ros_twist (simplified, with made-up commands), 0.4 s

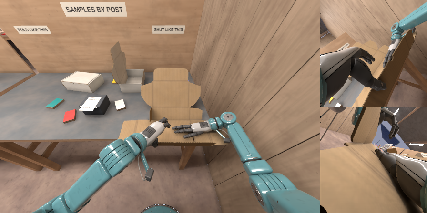R 497 -156 725, 1 45 -89, 0 89 45, 29, tips 54 104 74, 26 143 97, 4 153 102. L 429 -9 858, 37 -27 -89, -73 52 -45, 78, tips 15 2 124, 21 -92 126, 4 -92 125. Base. Head 0 45. Camera 186 0 1273, 71 0 -71, 0 -100 0

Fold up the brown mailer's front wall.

right_twist: {linear: {x: 0.000, y: 0.000, z: 0.000}, angular: {x: 0.00, y: 0.00, z: 0.00}}
right_gripper: {position: 0.014}
right_thumb: {thumb_x: -0.003, thumb_y: 0.001, thumb_z: 0.000}
right_index: {index_x: 0.000, index_y: 0.000, index_z: 0.000}
right_middle: {middle_x: 0.000, middle_y: 0.000, middle_z: 0.000}
left_twist: {linear: {x: 0.086, y: -0.001, z: -0.028}, angular: {x: 0.37, y: 0.58, z: 0.20}}
left_gripper: {position: 0.062}
left_thumb: {thumb_x: 0.000, thumb_y: -0.007, thumb_z: 0.001}
left_index: {index_x: 0.000, index_y: 0.000, index_z: 0.000}
left_middle: {middle_x: 0.000, middle_y: 0.000, middle_z: 0.000}
cmd_vel: {linear: {x: 0.000, y: 0.000}, angular: {z: 0.000}}
head: {pan: 0.00, tilt: 0.00}
